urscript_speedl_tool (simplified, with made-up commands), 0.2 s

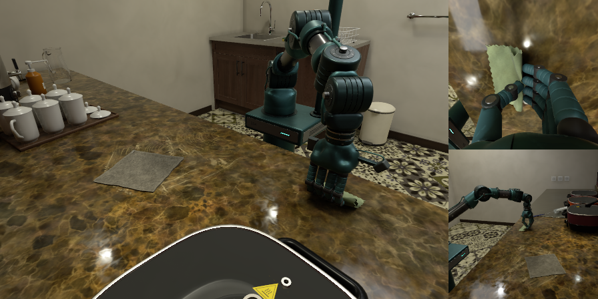R 245 426 541, 0 100 0, -70 0 -72, 0, tips 0 -8 143, 35 7 145, 12 6 145, -12 6 145, -35 6 146. Camera 450, -1 48 88, 100 3 0

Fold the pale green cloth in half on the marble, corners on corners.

speedl(in_tool([0.000, -0.001, 0.000, 0.00, 0.00, 0.00]), a=5)
rq_move(255)
set_thumb([0.000, 0.000, 0.000])
set_index([0.000, 0.000, 0.000])
set_middle([0.000, 0.000, 0.000])
set_ring([0.000, 0.000, 0.000])
set_little([0.000, 0.000, 0.000])
